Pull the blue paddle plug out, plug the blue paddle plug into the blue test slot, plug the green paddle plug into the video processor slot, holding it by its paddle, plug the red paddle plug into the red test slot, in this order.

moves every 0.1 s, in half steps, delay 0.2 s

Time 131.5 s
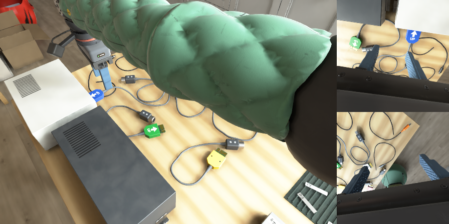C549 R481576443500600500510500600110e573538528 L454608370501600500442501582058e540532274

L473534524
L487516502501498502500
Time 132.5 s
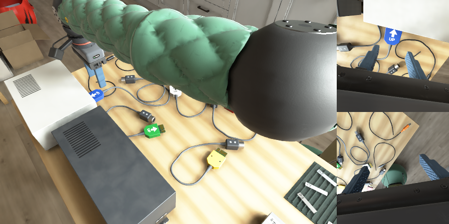C549 R481576443500600500510500600110e573538529 L445618380500600500436500577058e534540290

L504494495
L503496498
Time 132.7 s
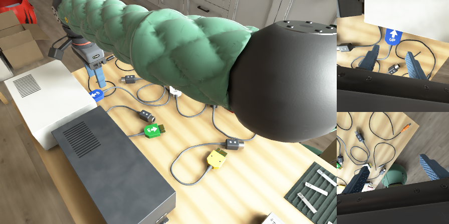C549 R481576443500600500509500600110e573538529 L445617380500600500436500577058e534540290

hold
hold
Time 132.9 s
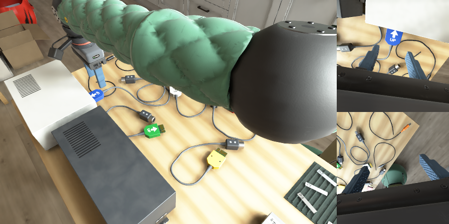C549 R481576443500600500510500600110e573538529 L445617380500600500436500577058e534539289

L497506492e493516522
L491520487e492526523
L488538484e492538520
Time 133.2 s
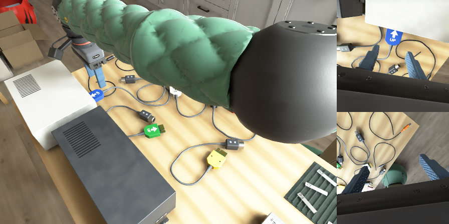C549 R481576443500600500510500600110e573538529 L445617380500600500436500577058e534540290

L487552482e488546525
L492550486e490544524
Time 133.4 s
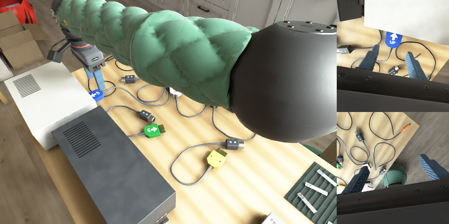C549 R481576443500600500510500600110e573538529 L444619379500600500436500577058e534540290

L498538494
L502518499
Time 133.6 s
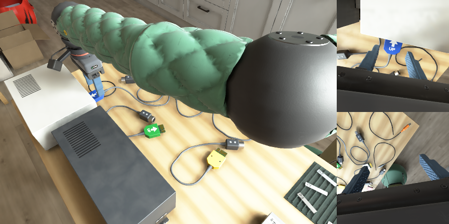C549 R481576443500600500510500600110e573538529 L443625377500600500436500577058e533543290

hold
R503496498
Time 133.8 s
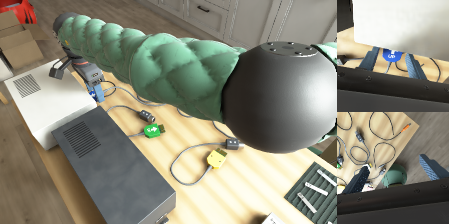C549 R481576443500600500510500600110e573538529 L442630376500600500436500577058e533546290

L503496498501500502460
L503498498500500500460
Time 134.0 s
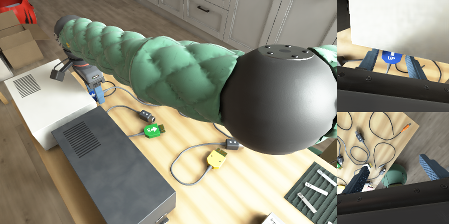C549 R481576443500600500510500600110e574538529 L442631376500600500436500577058e533546290

L500498497500500500460
L502498499500500500460
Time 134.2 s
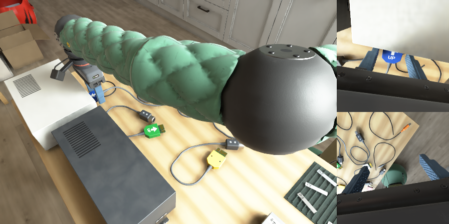C549 R481576443500600500510500600110e573538529 L442631376500600500436500577058e533546290

L500496497500500500490
L500496497500500500490
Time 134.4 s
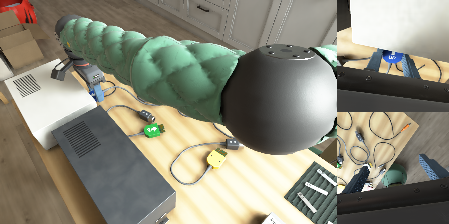C549 R481576443500600500510500600110e573538529 L442631376500600500436500577039e533546290

L500496497501500502490
hold
hold
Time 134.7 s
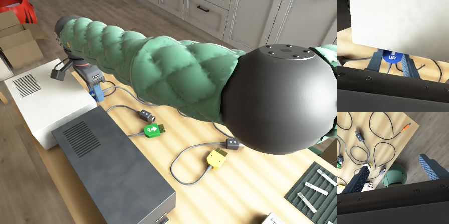C549 R481576443500600500510500600110e573538529 L442631376500600500436501577039e533546291

hold
hold
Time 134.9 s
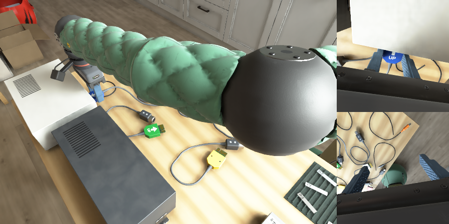C549 R481576443500600500510500600110e573538529 L442631376500600500436500577039e533547290

L508496504
L514496510
L524496517
L532496521
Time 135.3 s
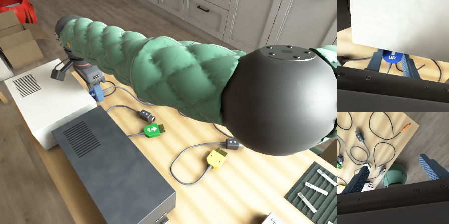C549 R481576443500600500509500600110e573538529 L442631376499600500436500577039e533546290

L539492521
R504496499 L540488508e500502503
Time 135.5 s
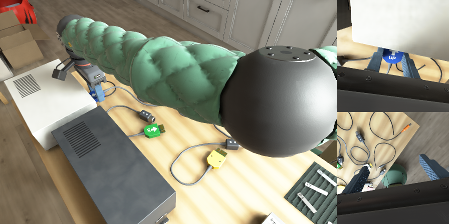C549 R480576443500600500509500600110e573538529 L443631377499600499436500577039e533546290

L548482474e508492473
R499498496 L558476440e519490437
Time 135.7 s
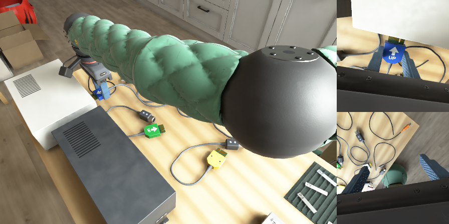C549 R481576443500600500510500600110e574538529 L448631380499600500436500577039e533545289

L569474414e529490416
R502496496 L576476407e538492407
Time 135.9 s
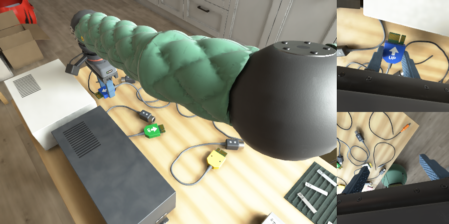C549 R481576444500600500509500600110e573538529 L453629378499600500436500577039e535543285

L581482404e542494407
L580488405e544498413
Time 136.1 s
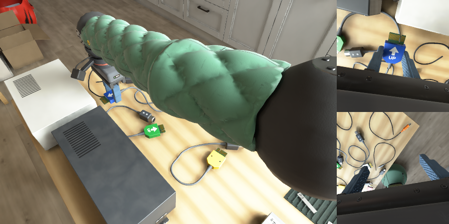C549 R481576443500600500510500600110e573538529 L459627370499600500436499577039e539540273

L581500404e550504411
L578510406
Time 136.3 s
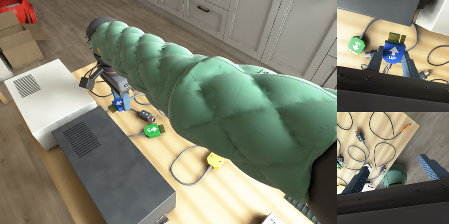C549 R481576443500600500510500600110e573538529 L470624357499600500436499577039e548537256

L571518416
L556520426
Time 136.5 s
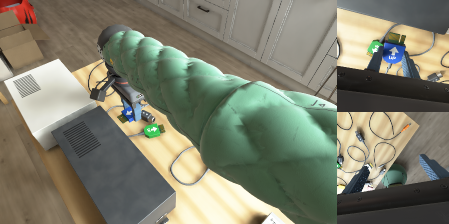C549 R481576443500600500510500600110e573538529 L476625349499600500436499577039e551537250

L534520447
R502498503 L510516469
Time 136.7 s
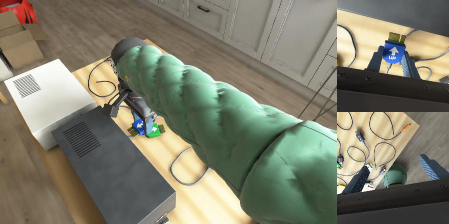C549 R481576443500600500510500600110e573538529 L484627340499600500436499577039e558538240

L501508487e493504507
hold
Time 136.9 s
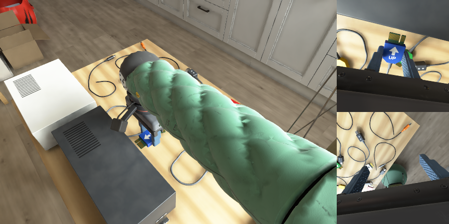C549 R481576443500600500510500600110e573538528 L488629333499600501436499577039e562540235

hold
hold
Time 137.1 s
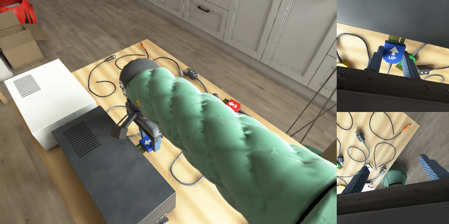C549 R481576443500600500509500600110e573538528 L488631331500600500436500577039e562540234

R504496499
R503496500
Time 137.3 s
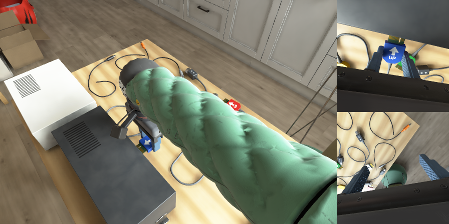C549 R481576443500600500509500600110e573538528 L488631331500600500436500577039e562540234

hold
L502496506
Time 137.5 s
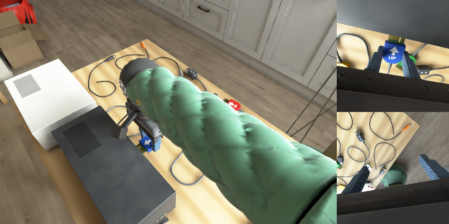C549 R481576443500600500509500600110e573538528 L488630331500600500436500577039e562540234

L503496508
hold
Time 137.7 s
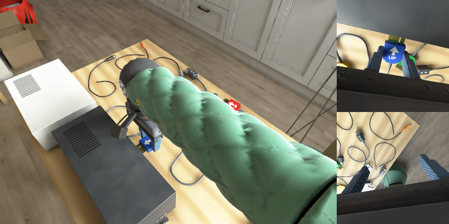C549 R481576443500600500510500600110e573538528 L488631331500600500436500577039e562540234

hold
L499496496500502500500
